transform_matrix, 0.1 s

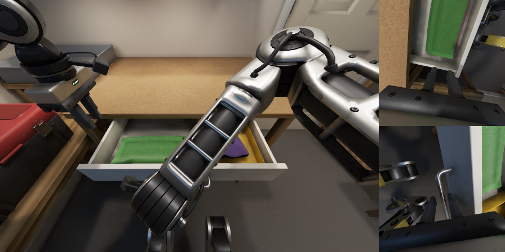R 237 40 28, 35 0 -94, 94 1 35, 28. L 362 258 189, 0 0 -100, -100 -1 0, 25. Base. Head 0 47. Camera 120 0 424, 68 0 -73, 0 -100 0
right matrix: -0.008 0.937 0.349 0.237 1.000 0.009 0.001 0.040 -0.002 0.349 -0.937 0.028; gripper: 0.028
left matrix: 0.007 -1.000 0.000 0.362 -1.000 -0.007 -0.001 0.258 0.001 0.000 -1.000 0.189; gripper: 0.025
base: 0.000 0.000 0.000
head: 0.000 0.820

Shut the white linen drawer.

right matrix: -0.008 0.937 0.348 0.237 1.000 0.009 0.001 0.040 -0.002 0.348 -0.938 0.029; gripper: 0.000
left matrix: 0.007 -1.000 0.000 0.362 -1.000 -0.007 -0.001 0.258 0.001 0.001 -1.000 0.189
